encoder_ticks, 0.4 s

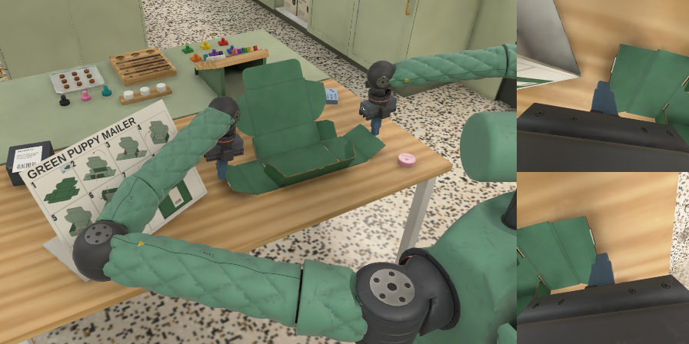R joints 116 49 -115 112 -79 83 -121, 723 -250 51, 0 -8 -100, -2 -100 8, 0. L joints 93 55 -87 110 91 -98 54, 731 297 50, 0 8 -100, -1 -100 -8, 0. Torso joints 449. Base. Camera -271 667 910, 70 -34 -62, -44 -90 0
3366,2606,734,3317,1147,2990,669,0,3108,2679,1060,3303,3081,931,2662,0,449,0,0,2048

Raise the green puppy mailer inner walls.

3362,2615,736,3318,1145,2987,664,0,3101,2686,1066,3302,3080,934,2655,0,449,0,0,2048
